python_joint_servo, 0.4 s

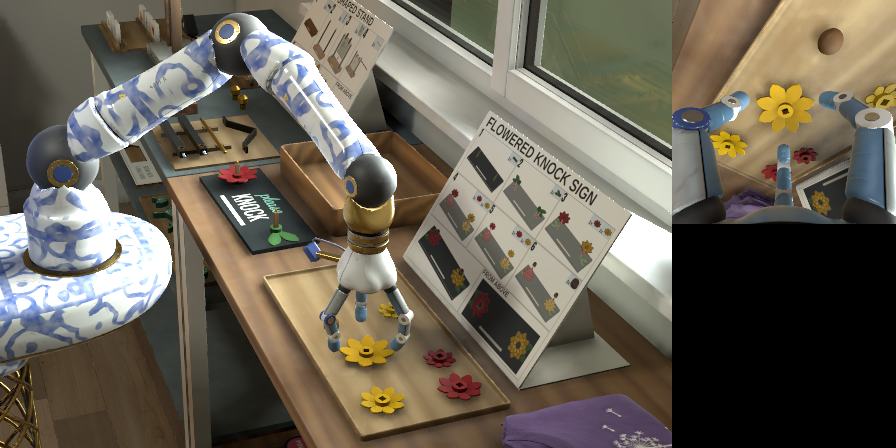R joints 12 53 -55 89 47 64 -88, 413 -379 47, 0 0 -100, 99 16 0, 88, tips 0 -52 147, 45 26 147, -45 26 146. Torso joints 473. Base. Camera -207 -1604 930, 38 81 -46, 91 -41 2
arm.servo_j([0.216, 0.928, -0.965, 1.547, 0.819, 1.118, -1.532])
arm.gripper.move(0.088)
arm.move_thumb(0.000, -0.052, 0.147)
arm.move_index(0.045, 0.026, 0.147)
arm.move_middle(-0.045, 0.026, 0.146)
torso.move(0.473)
base.move(0.000, 0.000, 0.000)

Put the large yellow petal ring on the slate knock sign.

arm.servo_j([0.213, 0.936, -0.953, 1.561, 0.829, 1.093, -1.536])
